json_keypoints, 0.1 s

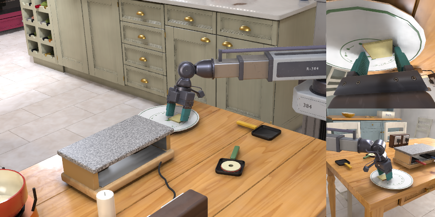R 506 -409 786, 34 0 -94, 1 100 0, 65. Base. Camera 1756 731 1568, -66 -64 -41, -68 73 -4
{"arm": {"points": [465.8, -408.9, 899.1, 505.8, -451.5, 785.9, 506.5, -366.2, 786.2]}, "base": [0.0, 0.0, 0.000]}

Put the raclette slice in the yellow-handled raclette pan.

{"arm": {"points": [465.9, -408.9, 898.3, 505.8, -449.0, 785.1, 506.5, -368.8, 785.3]}}
